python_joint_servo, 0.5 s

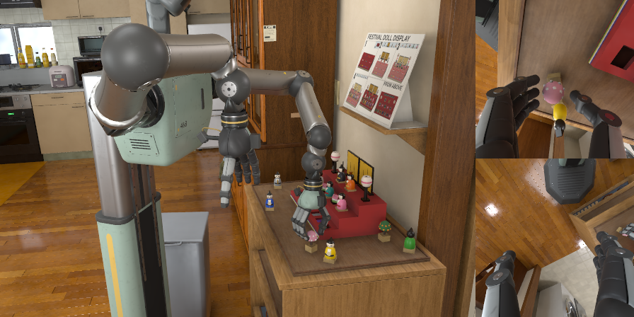R joints 121 48 -95 144 -83 27 97, 337 -186 369, 0 0 -100, 0 100 0, 126, tips 0 -75 145, 23 74 147, 0 74 147, -23 74 147. L joints 84 46 -117 111 -55 -12 15, 435 203 75, 2 -12 -99, 72 69 -7, 49, tips 0 34 145, 23 -33 147, 0 -33 147, -23 -33 147. Torso joints 782. Base. Camera 675 -1021 727, -35 88 -30, 93 36 -4
right.servo_j([2.113, 0.836, -1.655, 2.522, -1.457, 0.469, 1.697])
right.gripper.move(0.126)
right.move_thumb(0.000, -0.075, 0.145)
right.move_index(0.023, 0.074, 0.147)
right.move_middle(0.000, 0.074, 0.147)
right.move_ring(-0.023, 0.074, 0.147)
left.servo_j([1.470, 0.810, -2.036, 1.940, -0.967, -0.211, 0.256])
left.gripper.move(0.049)
left.move_thumb(0.000, 0.034, 0.145)
left.move_index(0.023, -0.033, 0.147)
left.move_middle(0.000, -0.033, 0.147)
left.move_ring(-0.023, -0.033, 0.147)
torso.move(0.782)
base.move(0.000, 0.000, 0.000)

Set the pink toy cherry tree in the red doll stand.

right.servo_j([2.114, 0.836, -1.654, 2.522, -1.457, 0.471, 1.697])
left.servo_j([1.435, 0.784, -2.076, 1.889, -0.900, -0.227, 0.224])
left.gripper.move(0.016)
left.move_thumb(0.000, 0.017, 0.145)
left.move_index(0.023, -0.015, 0.147)
left.move_middle(0.000, -0.015, 0.147)
left.move_ring(-0.023, -0.015, 0.147)
